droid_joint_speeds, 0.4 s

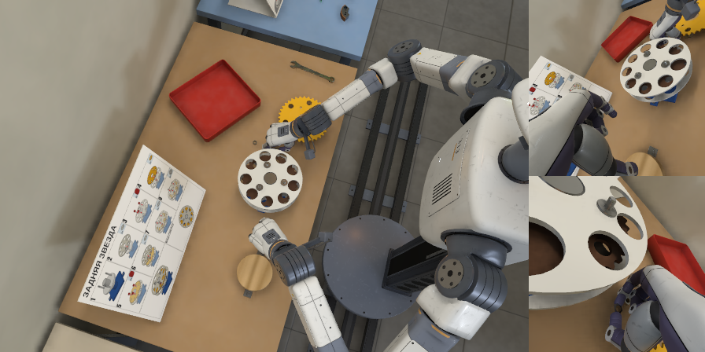R joints 33 38 -65 96 20 -51 46, 530 -141 9, 0 0 -100, 96 29 0, 2, tips 17 34 106, 19 57 108, 6 45 63, -10 42 56, -22 42 51. L joints 25 56 -34 125 57 -66 8, 460 195 197, 0 0 -100, -76 65 0, 48, tips 15 -4 124, 15 -90 126, 6 -44 74, -10 -40 66, -21 -39 60. Torso joints 823. Base. Camera 446 436 1321, 7 -34 -94, -95 -30 4

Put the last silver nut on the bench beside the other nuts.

[-0.03, -0.03, 0.00, -0.06, -0.03, 0.06, 0.00, 0.96, -0.001, -0.018, 0.005, -0.003, 0.019, 0.006, 0.000, 0.000, 0.000, 0.000, 0.000, 0.000, 0.000, 0.000, 0.000, 0.00, 0.00, 0.00, 0.00, 0.00, 0.00, 0.00, 0.49, 0.000, 0.000, 0.000, 0.000, 0.000, 0.000, 0.000, 0.000, 0.000, 0.000, 0.000, 0.000, 0.000, 0.000, 0.000, 0.000, 0.000, 0.000, 0.000]
